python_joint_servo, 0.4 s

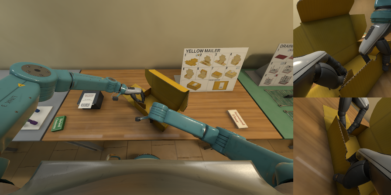R joints 33 17 -66 110 11 -98 71, 358 -35 21, -25 1 -97, 97 -6 -25, 0, tips 22 40 123, 19 53 124, 5 43 121. L joints 85 23 -128 69 9 34 92, 468 31 56, -30 -39 -87, -42 87 -25, 0, tips 14 -46 123, 24 -50 125, 4 -50 125. Torso joints 348. Base. Head 0 55. Camera 126 0 593, 58 0 -82, 0 -100 0
right.servo_j([0.581, 0.295, -1.148, 1.915, 0.195, -1.705, 1.238])
right.gripper.move(0.000)
right.move_thumb(0.022, 0.040, 0.123)
right.move_index(0.019, 0.053, 0.124)
right.move_middle(0.005, 0.043, 0.121)
left.servo_j([1.489, 0.393, -2.238, 1.204, 0.154, 0.595, 1.609])
left.gripper.move(0.000)
left.move_thumb(0.014, -0.046, 0.123)
left.move_index(0.024, -0.050, 0.125)
left.move_middle(0.004, -0.050, 0.125)
torso.move(0.348)
base.move(0.000, 0.000, 0.000)
head.move(-0.001, 0.956)

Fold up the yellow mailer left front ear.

right.servo_j([0.579, 0.297, -1.145, 1.905, 0.205, -1.694, 1.233])
right.move_thumb(0.019, 0.067, 0.109)
right.move_index(0.020, 0.036, 0.115)
right.move_middle(0.005, 0.042, 0.120)
left.servo_j([1.472, 0.534, -2.210, 1.369, 0.167, 0.521, 1.554])
left.move_thumb(0.018, -0.073, 0.108)
left.move_index(0.019, -0.031, 0.115)
left.move_middle(0.005, -0.041, 0.120)
